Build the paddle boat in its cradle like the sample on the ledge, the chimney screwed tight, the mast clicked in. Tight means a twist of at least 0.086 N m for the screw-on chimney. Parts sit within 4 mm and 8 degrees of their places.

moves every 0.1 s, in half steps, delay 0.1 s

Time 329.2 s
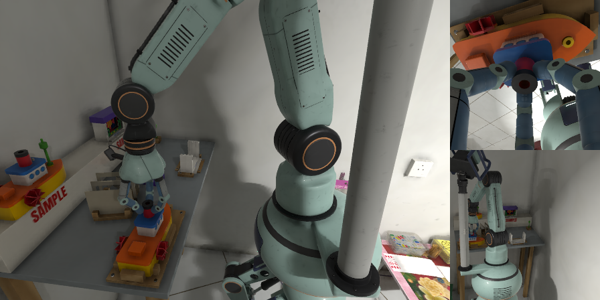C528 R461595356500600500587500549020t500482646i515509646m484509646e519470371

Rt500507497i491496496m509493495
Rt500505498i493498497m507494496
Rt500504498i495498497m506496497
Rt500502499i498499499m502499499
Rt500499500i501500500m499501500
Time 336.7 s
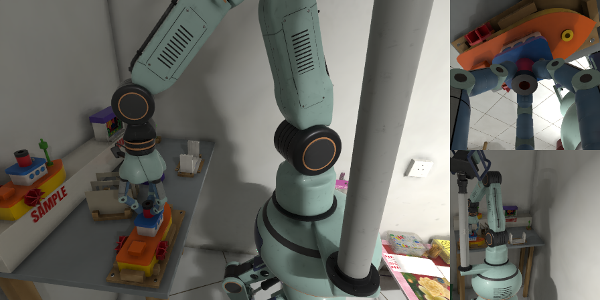C528 R461595357500600500589500545020t500482646i515508646m483509646e519470371

R500498500t500508497i490496496m508494496
Rt500503499i497499499m503498499
Rt500499500i501500500m499500500
Rt500497500i503501500m497501500
Rt500496500i503502500m497502500
hold
Ri502502500m500501500
Rt500499500m499500500
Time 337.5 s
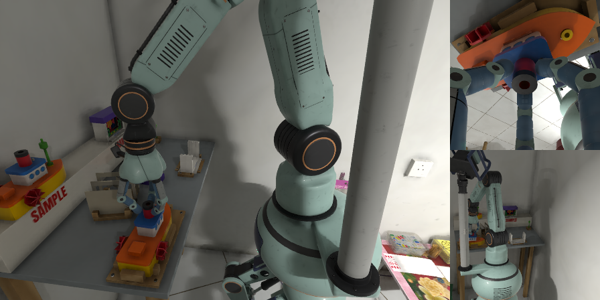C528 R461595357500600500589500546029t500477647i519510647m480512647e519470371

R500500500500492500500t500499500i501501500
R500500500500454502500i501501500
R500500500500412502500t500499500
R500500500502392500500
R500500500502388500500
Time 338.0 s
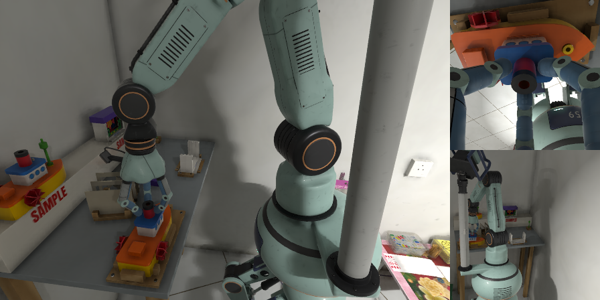C528 R461595357500600500552500586032t500476647i521512646m479511647e519470371

R500500500500388500500
R500500500500390500500
R500500500500388502500
R500500500500388502500
R500500500500388500500
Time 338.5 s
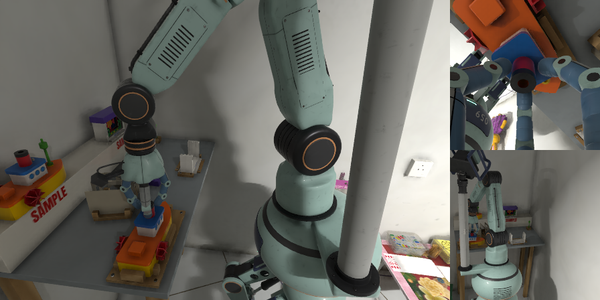C528 R461595357500600500461500592032t500476647i521512646m479511647e519470371

R500500500500390500500
R500500500500390500500
R500500500502388502500
R500500500502388502500
R500500500500388500500
